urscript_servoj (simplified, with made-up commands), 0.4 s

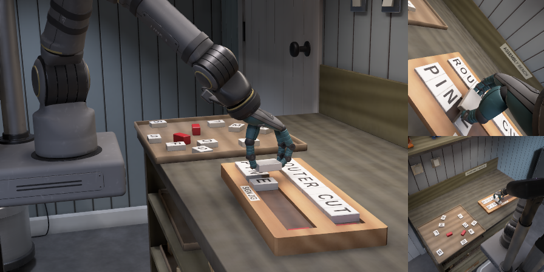R joints 74 26 36 113 33 25 -78, 438 -226 68, 0 1 -100, 99 11 0, 42, tips 13 11 104, 17 66 106, 3 66 105. Torso joints 518. Base. Camera 99 -1239 369, 20 95 -23, 98 -21 -3
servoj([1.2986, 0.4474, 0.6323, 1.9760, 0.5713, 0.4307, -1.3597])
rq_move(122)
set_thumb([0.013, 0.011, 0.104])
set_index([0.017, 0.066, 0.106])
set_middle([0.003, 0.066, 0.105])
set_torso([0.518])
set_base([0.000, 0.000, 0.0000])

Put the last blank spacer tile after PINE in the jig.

servoj([1.3319, 0.5062, 0.5556, 1.9064, 0.5664, 0.4022, -1.3301])
rq_move(169)
set_thumb([0.014, 0.025, 0.103])
set_index([0.017, 0.056, 0.105])
set_middle([0.003, 0.061, 0.104])
set_base([0.000, 0.000, 0.0001])
